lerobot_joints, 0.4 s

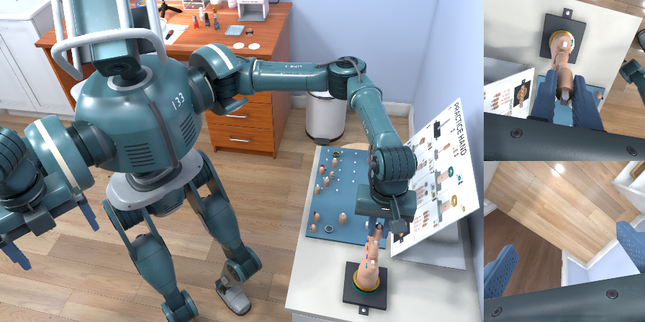R joints -5 125 38 117 -45 98 -136, 306 -282 490, 0 0 -100, 0 100 0, 110. L joints 95 41 -92 76 -86 92 -17, 553 265 286, 0 0 -100, -78 -62 0, 17. Torso joints 404. Base. Camera 837 -217 1036, -61 36 -70, 59 80 -10
{"right_j1.pos": -5.2, "right_j2.pos": 124.9, "right_j3.pos": 38.3, "right_j4.pos": 116.7, "right_j5.pos": -44.7, "right_j6.pos": 97.6, "right_j7.pos": -136.2, "right_grip.pos": 100, "left_j1.pos": 95.5, "left_j2.pos": 41.3, "left_j3.pos": -92.5, "left_j4.pos": 75.8, "left_j5.pos": -86.2, "left_j6.pos": 92.3, "left_j7.pos": -16.8, "left_grip.pos": 16, "t1.pos": 403.9, "forward.pos": 0.0, "left.pos": 0.0, "turn_left.pos": 0.0}

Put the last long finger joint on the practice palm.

{"right_j1.pos": -5.2, "right_j2.pos": 124.8, "right_j3.pos": 38.3, "right_j4.pos": 116.7, "right_j5.pos": -44.8, "right_j6.pos": 97.6, "right_j7.pos": -136.2, "right_grip.pos": 100, "left_j1.pos": 90.2, "left_j2.pos": 38.5, "left_j3.pos": -93.7, "left_j4.pos": 72.6, "left_j5.pos": -88.6, "left_j6.pos": 86.7, "left_j7.pos": -16.8, "left_grip.pos": 10, "t1.pos": 404.0, "forward.pos": 0.0, "left.pos": 0.0, "turn_left.pos": 0.0}
